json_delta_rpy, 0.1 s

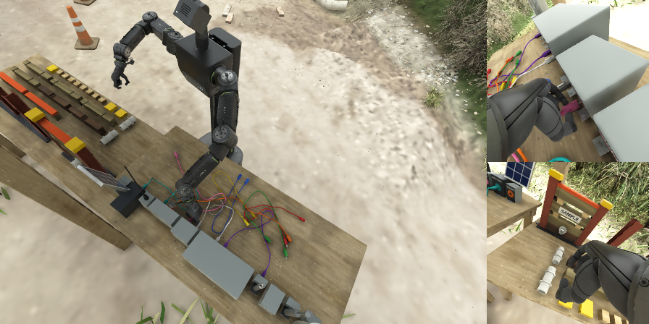R 387 -350 171, -2 26 -97, 100 8 0, 15, tips 14 20 91, 14 59 92, 6 37 62, -8 34 56, -18 33 50. L 603 511 36, 29 -10 -95, 17 -97 15, 5, tips 13 -27 90, 15 -52 92, 6 -38 53, -9 -36 47, -18 -35 43. Base. Camera 754 872 1182, -43 -31 -85, -69 72 9

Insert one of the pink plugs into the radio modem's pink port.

{"left": {"grip": 0.08, "thumb": {"thumb_x": -0.3, "thumb_y": 1.0, "thumb_z": 0.2}}}
